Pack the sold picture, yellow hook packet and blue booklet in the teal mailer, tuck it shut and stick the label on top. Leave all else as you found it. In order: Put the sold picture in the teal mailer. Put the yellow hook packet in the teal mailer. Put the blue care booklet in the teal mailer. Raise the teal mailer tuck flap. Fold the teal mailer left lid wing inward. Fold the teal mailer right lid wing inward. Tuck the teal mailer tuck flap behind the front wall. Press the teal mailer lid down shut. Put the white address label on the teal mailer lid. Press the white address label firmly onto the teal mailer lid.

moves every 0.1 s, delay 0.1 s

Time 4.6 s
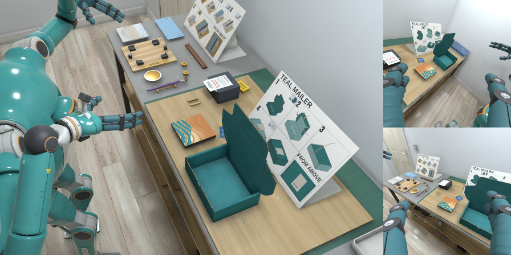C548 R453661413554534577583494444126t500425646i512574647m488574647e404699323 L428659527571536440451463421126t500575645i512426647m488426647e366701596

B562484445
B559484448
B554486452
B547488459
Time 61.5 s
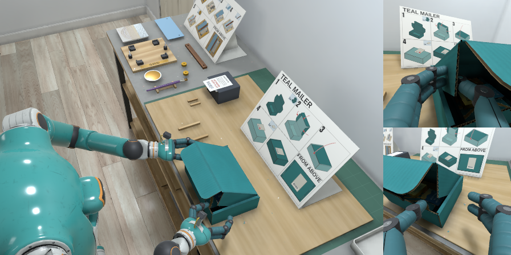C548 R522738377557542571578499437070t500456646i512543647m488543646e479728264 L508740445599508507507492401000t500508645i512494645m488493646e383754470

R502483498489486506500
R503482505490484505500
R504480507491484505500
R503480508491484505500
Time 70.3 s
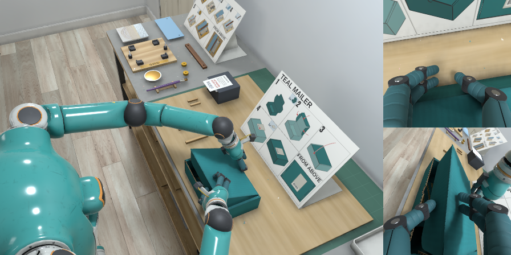C548 R520738403501554584564435541038t500472645i512526646m488528647e498717282 L549753441540591509523500403008t500511641i512486643m488486643e453704453

R498507499497500506500t500500501 Lt500517508i500490505m500490505
R499504500494500513500t500500501i500501500 L501493503t500526511
R499504500493500516500t500501499 L501484506t500528510i500487505m500487505
R499504500492500517500t500502499 L500475512501501500500t500513503
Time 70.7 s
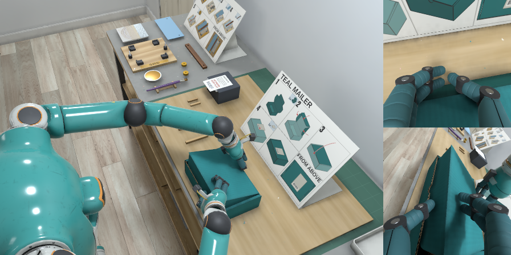C548 R519740403497557582568441543042t500470646i512526646m488530647e498717284 L549752441540591510523500403013t500516644i512486645m488485645e453704454

R498505500492500517500 L497471519503504499500t500499500
R498505500492500517500t500499500i500502500m500499499 L492478526507507496500t500494499
R498507500492499518500m500498499 L486491530510510495500t500494499
R499508500493499517500 L483499532511512495500e475504537
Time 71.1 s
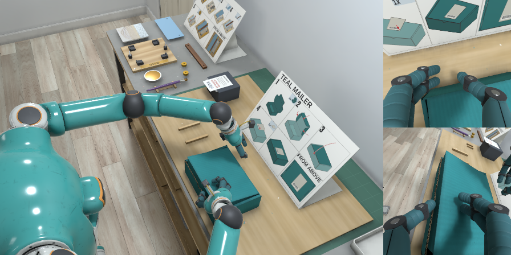C548 R518742403480563575581468549041t500471645i512527646m488531647e502716291 L546741451544589513515507401026t500524646i512480647m488480647e448701465

R499508501493500516500m500495500 L483500532512512494500
R500508501494500512500m500495500 L483500532512512494500
R500508500496500509500m500495500 L483501532512512494500
R500505500498500505500 L484500532512512494500
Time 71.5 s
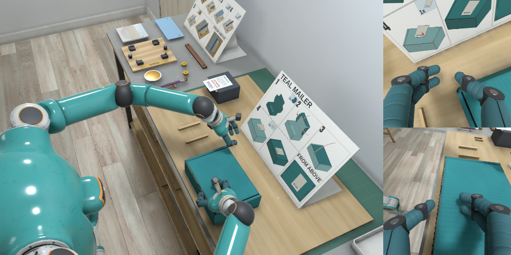C548 R517745403466564569586490551041t500471645i512528646m488529647e503716296 L539741465555581520499525403024t500522646i512480647m488480647e435702480

Rm500495499 L484500532511512494500
R500499499 L484500533511512494500e467498526
R500494498 L483500533512512494500e466496524
R504485497m500496500 L483500533512512494500e465497521
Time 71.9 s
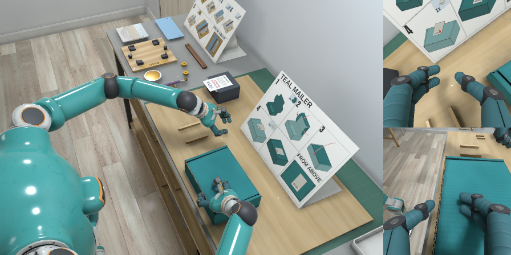C548 R517745402465564568586493551041t500471645i512528646m488528646e503716297 L533740478565573523487541410024t500522646i512480647m488480647e425703488

R510479494501499499500m500501500 L483499532511512494500e465497518
R520484490502498496500m500503500 L483500533511512494500e465496516
R531492486504497494500m500503500 L484501533512512494500e466495515
R537497484505497494500 L484501533512512494500e468494512
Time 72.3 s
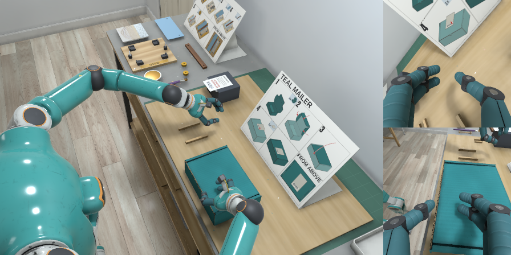C548 R522738400465564569585490552040t500471645i512528646m488526646e504712296 L525739492575562523476558422024t500522646i512480647m488480647e409701496

R539499483505497493500 L483501533512512494500e469493510
R533497486504497493500 L484498534512512493500e471490508
R523501490503498496500 L483503533511512494500
R514500495502499497500 L483501534511512494500
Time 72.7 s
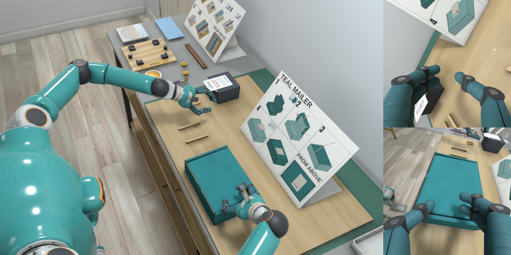C548 R538736392468562572580478555040t500471645i512528646m488528646e505711298 L517739508585549519469576442024t500522646i512480647m488480647e393697501

R506500498 L484500534512512493500
L484500533512512493500
L484500533512512494500
L484498534512512494500
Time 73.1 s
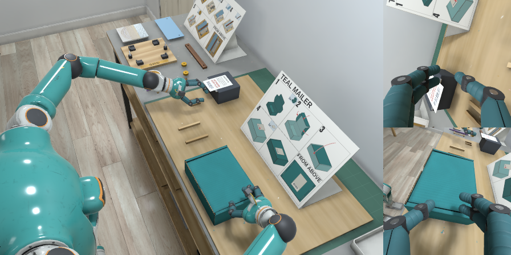C548 R541736391468561572580475555040t500471645i512528646m488528646e505711298 L511739521591540512468586461024t500522646i512480647m488480647e388692502

L484499534512512494500
L486500528510511495500
L490500520507508496500
L495500511504505497500
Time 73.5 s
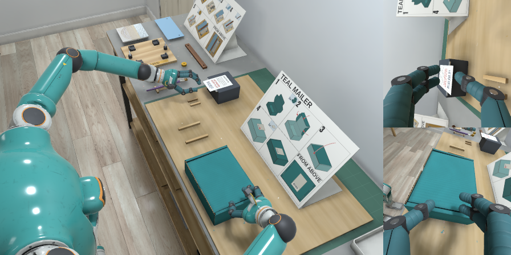C548 R541736391469561572580476555040t500471645i512528646m488528646e505711298 L504738535595530502470594482024t500522646i512480647m488480647e390687502

L498500504
hold
L500500500
hold
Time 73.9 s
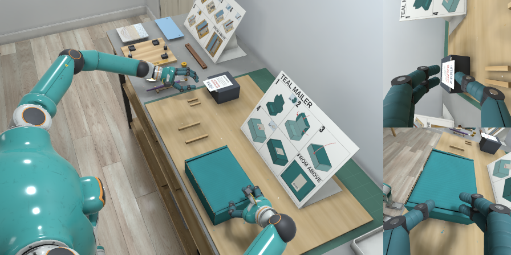C548 R541736391469561572580476555040t500471645i512528646m488528646e505711298 L503738538596528499472595487024t500522646i512480647m488480647e391688502

L504505501
L509510504
L515516507
L519519510
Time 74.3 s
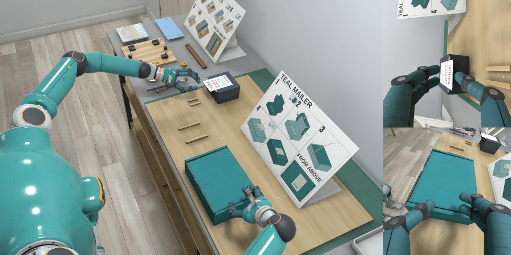C548 R541736391469561572580476555040t500471645i512528646m488528646e505711298 L505741539596528499472595487024t500522646i512480647m488480647e394690502

L520517510500501500500
L520511509
L518506508
L515502507
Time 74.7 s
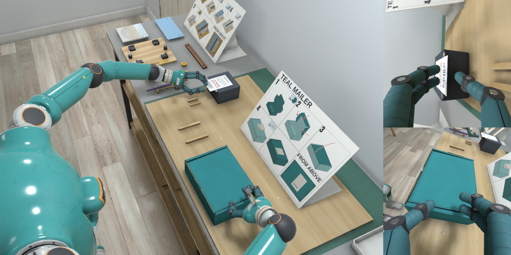C548 R541736391469561572580476555040t500471645i512528646m488528646e505711298 L514748543596528497472595487024t500522646i512480647m488480647e411702495

L512501506
L509500504
L506500502
hold
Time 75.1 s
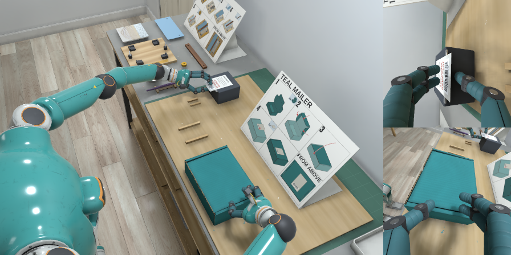C548 R541736391469561572580476555040t500471645i512528646m488528646e505711298 L518748545596528498472595487024t500522646i512480647m488480647e419707490

hold
hold
Lt500497500i500502500m500502500
Lt500494500i500505500m500505500
Lt500494500i500505500m500505500
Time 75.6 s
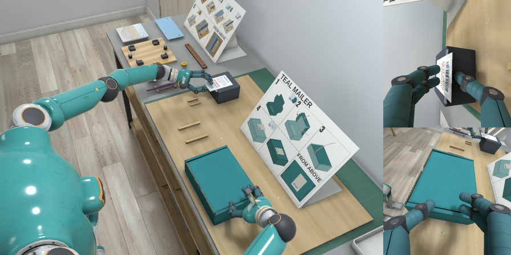C548 R541736391469561572580476555040t500471645i512528646m488528646e505711298 L518748545596528498472595487022t500520646i512481647m488481647e422709488

Lt500494500i500505500m500505500
Lt500494500i500505500m500505500
Lt500494500i500505500m500505500
Lt500494500i500505500m500505500
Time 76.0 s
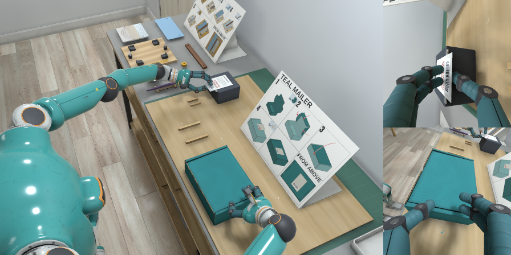C548 R541736391469561572580476555040t500471645i512528646m488528646e505711298 L518748545596528498472595487006t500511646i512488647m488488647e422709488

Lt500494500i500505500m500505500
Li500506500m500505500
Lt500497499i500502499m500502499
Lt500486493i500510495m500511495
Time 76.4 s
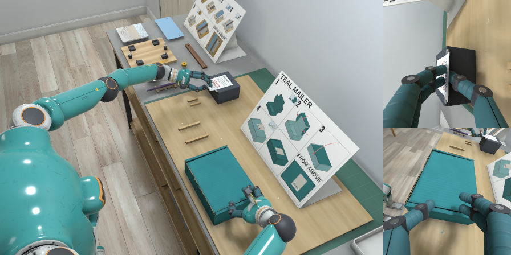C548 R541736391469561572580476555040t500471645i512528646m488528646e505711298 L518748545596528498472595487000t500508647i512492647m488491647e422709488

Lt500475484i500518490m500519490
Lt500471480i500523487m500524487
Rt500501500i500499500m500499500
R500500502500499500500t500510500i500491500m500491500 L498498500
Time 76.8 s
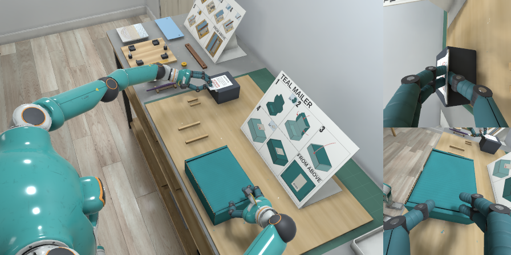C548 R541736391469561572580476555040t500471645i512528646m488528646e505711298 L519748545596528498472595487000t500504644i512493646m488492646e422709488

R501500503500498500500t500505499i500497500m500497500 L496493499
R501499503t500501500i500500501m500500501 L494486498t500473482
Rt500504500i500496500m500496500 L493480498i500523488
Rt500504500 L492474497
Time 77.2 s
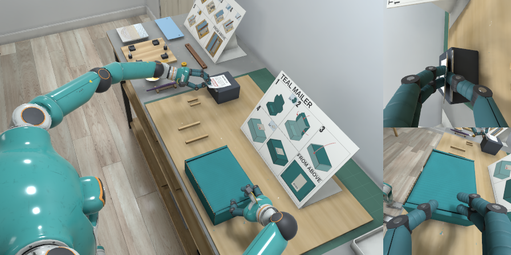C548 R541736393467561572579476557032t500476645i512525647m488524647e505711300 L517743545596528498472595487000t500504644i512493646m488493646e415702494

Rt500504500i500495500m500495500 L491469496
Rt500506498i500495499m500495499 L490462491
Rt500500501i500499500m500499500 L489460484500501500500
Rt500505499i500496499m500496499 L492468472500503499500
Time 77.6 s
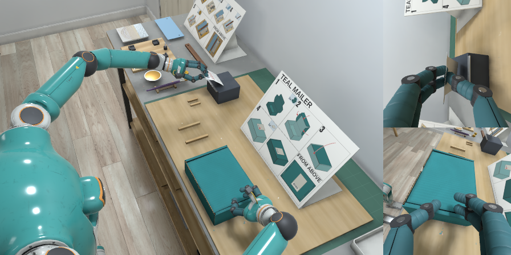C548 R541736393467561572579476557019t500482644i512519646m488518646e505710300 L513729541596528498472595487000t500504644i512493646m488493646e404688500

Rt500498501i500500501m500500501 L498482458500505498500
Rt500499501 L501492450499506497500
Rt500498501 L501494449499506497500
L501495449499506497500
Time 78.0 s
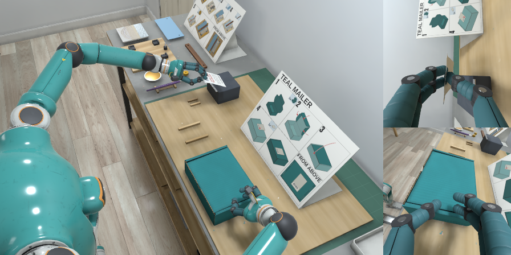C548 R541736392467561572579476557020t500481646i512518647m488518647e505710300 L512721523597525492475596488000t500504644i512493646m488493646e392680502

L502495448500506497500
L502496449500505498500
L503496449499504499500
L504498448
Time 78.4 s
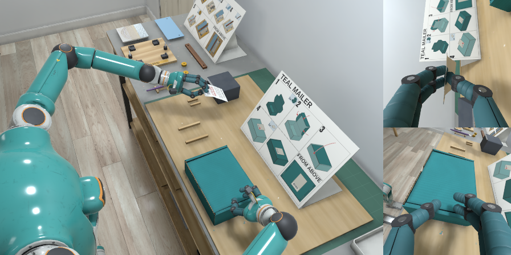C548 R541736392467561572579476557020t500481646i512519647m488518647e505710300 L514719498596521484477597490000t500504644i512493646m488493646e386684503

L505499447499502500500
L505500448499502502500t500474483i500523487m500523487
L506499448499501503500e509536496
L506501449498499504500e515539493
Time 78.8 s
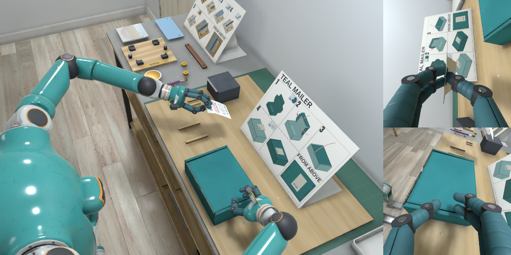C548 R541736392467561572579476557020t500481646i512519647m488518647e505710300 L516718475595524482474596490000t500504644i512493646m488493646e388698502

L506503449498498505500e522534490
L508500449499496506500e529527488
L509503448499496507500e536523485
L509505448499496508500
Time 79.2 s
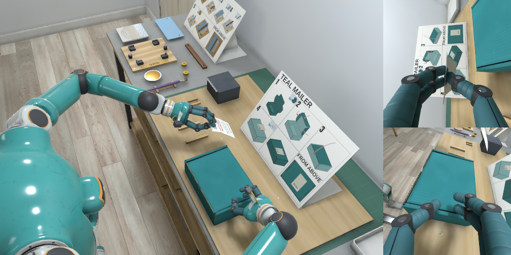C548 R541736392467561572579476557020t500481646i512519647m488518647e505710300 L519719455594531485467593486000t500504644i512493646m488493646e396708499

L509505448499495509500
L509504449498495509500
L509505449498495508500
L507504457499496507500e540504473
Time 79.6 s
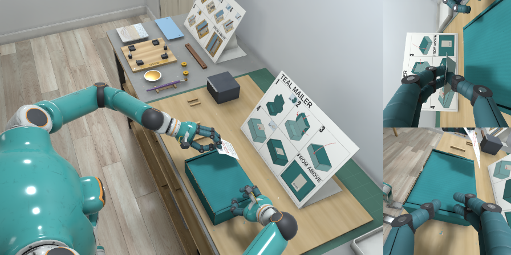C548 R541736392467561572579476557020t500481646i512519647m488518647e505710300 L523722433590542490457588481000t500504644i512493646m488493646e415716489

L505503467500497505500e530500479
L503501481500498503500
L501501493
hold
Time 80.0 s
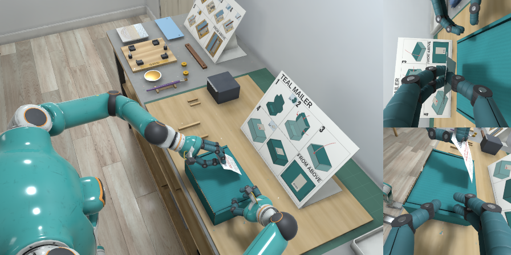C548 R541736392467561572579476557020t500481646i512519647m488518647e506711300 L525723421588548494452585478000t500504644i512493646m488493646e429718480

hold
hold
Lt500475484i500524487
L500502500
L500509499
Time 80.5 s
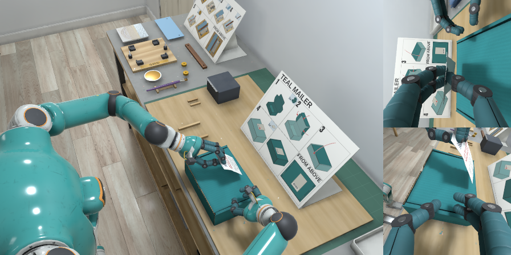C548 R541736392467561572579476557020t500481646i512519647m488518647e506711300 L525724421587548494452585478000t500504644i512493646m488493646e429718479

L499516497
L496520495500499500500
L493521494
L490519494499500502500
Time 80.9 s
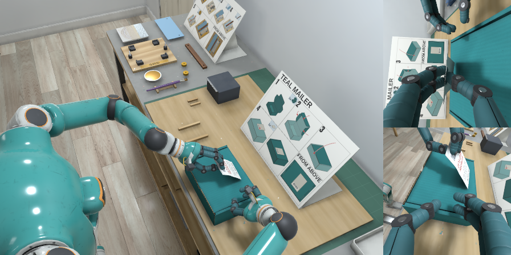C548 R541736392467561572579476557020t500481646i512519647m488518647e506711300 L524731419587548494452585478000t500504644i512493646m488493646e427722478

R500500503 L490516495497500506500
R499501511 L493513497495500512500
R497502519 L496510498493500516500
R495502527 L497509499492500517500e509487500
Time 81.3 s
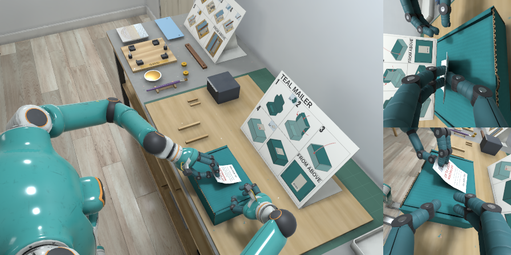C548 R541736397467561572579476557020t500481646i512519647m488518647e506711304 L520738417579561490439574472000t500504644i512493646m488493646e427723477

R494503532 L497508499493500516500
R494503534 L497507500494500513500
R494503534500499500500e502496528 L498505499496500509500
R495502534 L499502500498500505500
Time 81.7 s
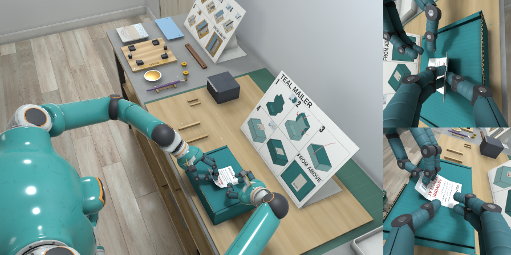C548 R538738411467561571578476557020t500481646i512519647m488518647e507710315 L519742417566573484427559466000t500504644i512493646m488493646e430720477

R495503532
R494508524 L500500500
R495511514
R496512505
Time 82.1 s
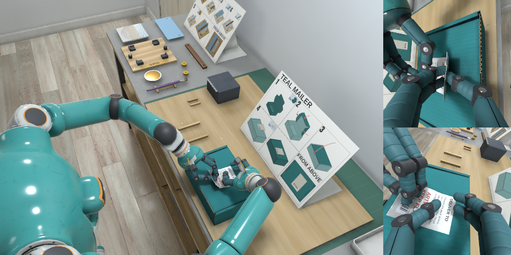C548 R536740421466562571578476558020t500481646i512519647m488518647e506710323 L519742417565574484426557465000t500504644i512493646m488493646e430720477

R496510500
R497508499
R499507499
R499508500
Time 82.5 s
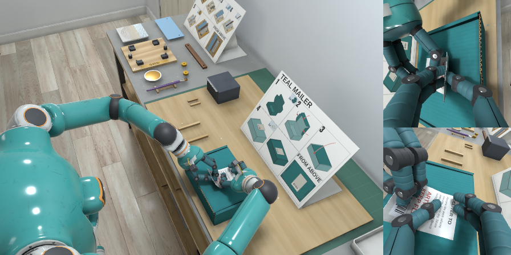C548 R535744422467561572578475557019t500482645i512519647m488518647e505713323 L519741417565574484426557465000t500504644i512493646m488493646e430720477

R500510500
R501510500t500497501
R502510500
R502510500t500496501m500501500 Lt500475485i500524486m500523487
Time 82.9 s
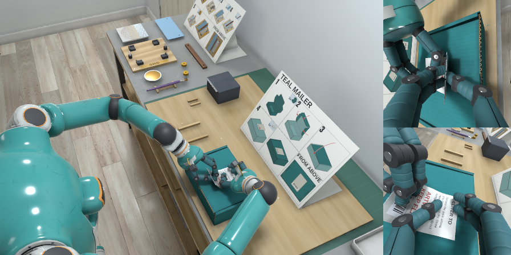C548 R535744422467561572578475557018t500483645i512519647m488517646e505713324 L518742417565574483426557465000t500504644i512493646m488493646e430720477

hold
Rt500496501m500502501
R501510499t500495501m500503501
Rt500495502 Lt500483491i500517492m500515493
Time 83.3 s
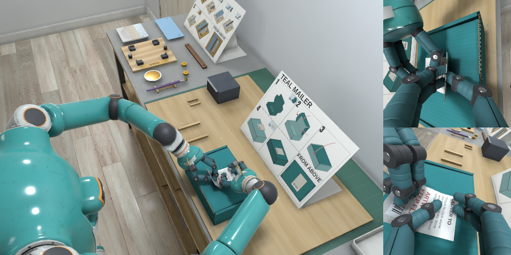C548 R535744422466560572578475557018t500483645i512519647m488516646e505713324 L518742417565574483426557465000t500504644i512493646m488493646e430720477

Rm500503502 L500497499t500496498i500504498m500504498
Rt500494502m500504502 L499496499t500501500i500499500m500499500
L499497499t500502500i500498500m500498500
Lt500503500i500496500m500497500
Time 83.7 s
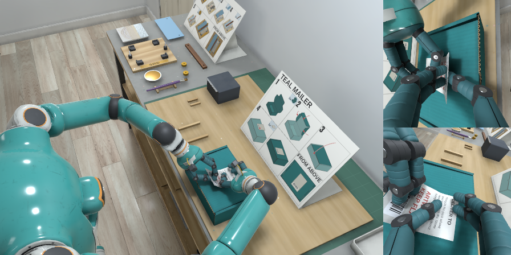C548 R535744422466560572578475557018t500483645i512519647m488516646e505713324 L518741417565574484426557465000t500506645i512492646m488491647e430720477

Rm500505502 Lt500506499i500494500m500496499
Rt500493503 L500499499t500509500m500494500
Rt500492503m500505503 Lt500510500i500496501m500496500
Rm500506503 Lt500508500
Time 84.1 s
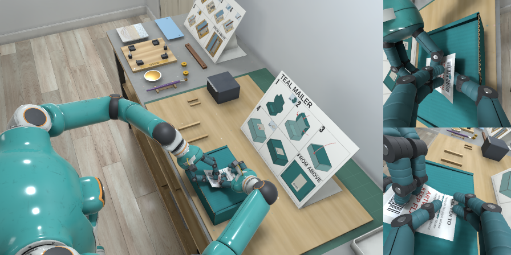C548 R535744422466560572578475557018t500483645i512519647m488517646e505713324 L518741417565574484426557465010t500513645i512487646m488486646e430720477

Rt500492503 Lt500506500
L498498498i500499500
Rm500506502
Rt500491503m500506502 Lt500502500
Rm500506502 Lt500501500
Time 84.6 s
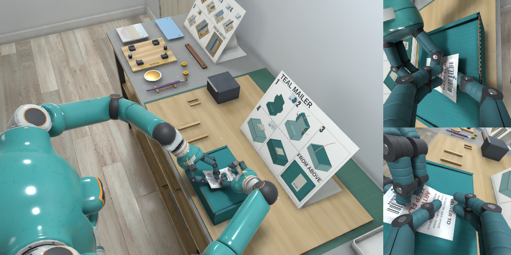C548 R535744422466560572578475557019t500482645i512519647m488517647e505713324 L518741417565574484426557465016t500518645i512485647m488485646e430720477

Rt500491502 L498499498
Rm500499499
Rm500496498 L498499499t500500501
Lt500499500
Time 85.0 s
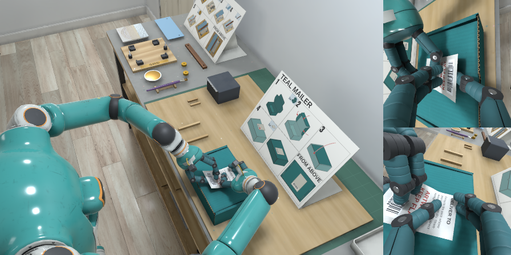C548 R535744422466560572578475557022t500482645i512519647m488522648e505713324 L518741416565574484426557465016t500519645i512485647m488485646e430720477

Rt500490503m500496499 L497499499t500499500
Rm500496499 L495498499t500498500
L492497499t500498500
Rt500490503m500496499 L488496503
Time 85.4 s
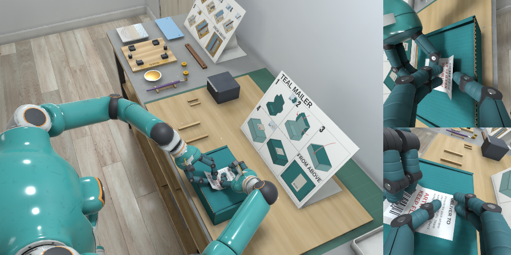C548 R535744422466560572578475557021t500482645i512519647m488520647e505713325 L516740415565574484426557465015t500518646i512485647m488485646e430720477

Rm500496499 L487497512
L489501526
Rt500490503 L491504537
L492506540
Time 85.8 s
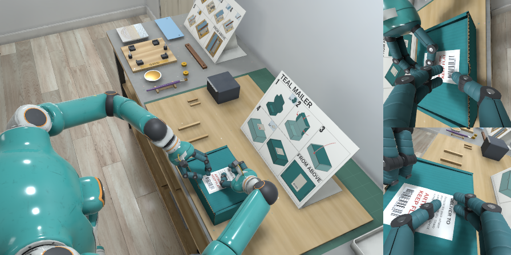C548 R535744422466560572578475557020t500481645i512519647m488518647e505713325 L511739421565574484426557465014t500516645i512485647m488485646e424719482

Rt500489503m500497499 L493507535
L497512521
L500513507
L501509501
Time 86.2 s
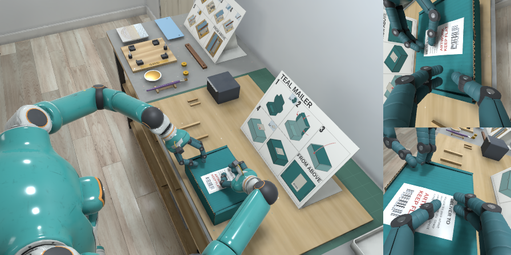C548 R535744422467560572578475557020t500481645i512519647m488518647e505713325 L507742435565574484426557466014t500516645i512485647m488485646e413719489

Rt500490503
hold
hold
R498502499497503504500 L501503500t500502501
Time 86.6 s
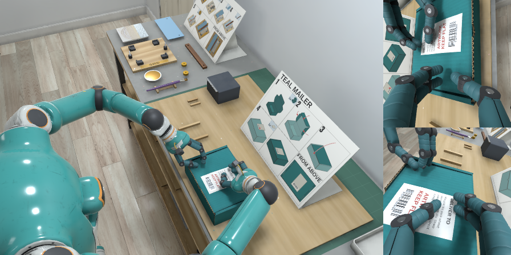C548 R535744422467560572578475557020t500481645i512519647m488518647e505713325 L507744435565574484426558466013t500515645i512485647m488485646e413720489

R494495497495506508500 L501504500
R485497491495507509500 Lt500503501
R476502484496507508500t500503499 L500503501t500505502
R474504483497505505500t500507498m500501500e498507466
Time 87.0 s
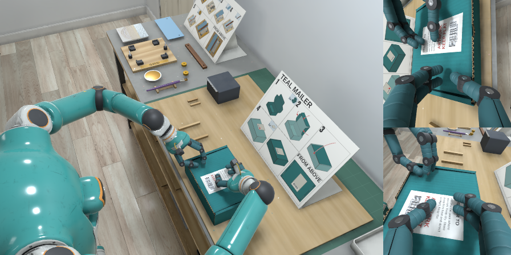C548 R531744420466561571585487551028t500472648i512519647m488516646e505714320 L507744435565574483426558466011t500514645i512485647m488485646e413720489

R475502487t500508498e498503473 Lt500505502
R476501491e497504479 Lt500506502
R477501491e497505481
R477501490e497504481 Lt500506502
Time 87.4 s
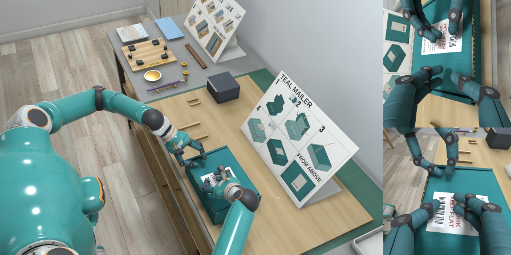C548 R520744414467562571587490548021t500480646i512519647m488518646e504716308 L508744435565574483426558466012t500514645i512485647m488485646e412720489

R478501493e497503484 Lt500507502
R482500506e499502500 Le500497501
R490501519e501501515
R507500521 Lt500508502
